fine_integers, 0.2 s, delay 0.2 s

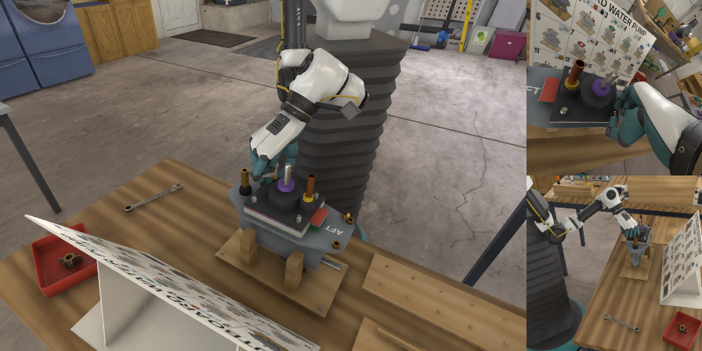R 445 -335 193, -1 0 -100, 34 -94 0, 5, tips 17 32 105, 19 61 107, 6 43 73, -9 40 65, -21 39 58. Base. Camera 891 -458 562, -77 18 -61, 21 98 1
44468,-33451,19290,-30936,-5425,102,545,1702,3170,10511,1856,6103,10656,649,4328,7283,-945,3992,6491,-2117,3934,5834,0,0,0

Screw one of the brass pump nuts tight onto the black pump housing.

44399,-33615,19421,-28546,-13095,-99,206,1724,3348,10604,1820,5969,10797,649,4328,7383,-1045,3992,6591,-2117,3934,5934,3,2,0
